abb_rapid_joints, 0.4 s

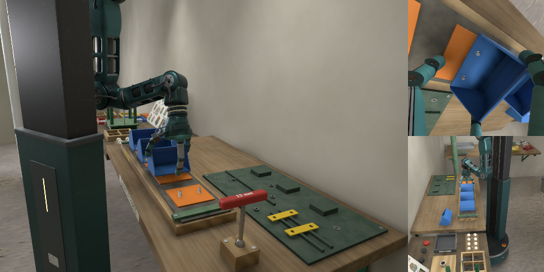R joints 81 -12 121 -14 -94 -140, 119 -213 949, 18 27 -94, 53 78 33, 129, tips 0 -62 157, 68 39 154, -68 39 154. Torso joints 842. Base. Camera -544 -682 1242, 85 45 -26, 48 -88 4
MoveAbsJ [81.1,-11.6,121.3,-14.2,-94.3,-139.7], vmax, fine, tool0;
g_MoveTo 129.4;
Set_thumb [0.0,-61.5,156.8];
Set_index [68.3,39.4,153.7];
Set_middle [-68.1,39.3,153.8];
Set_torso [841.7];
Set_base [0.0,0.0,0.0];

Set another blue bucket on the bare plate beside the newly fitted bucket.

MoveAbsJ [81.1,-11.7,119.8,-14.1,-92.8,-139.4], vmax, fine, tool0;
g_MoveTo 114.5;
Set_thumb [0.0,-61.6,156.8];
Set_index [46.8,26.5,158.9];
Set_middle [-46.0,26.4,158.5];
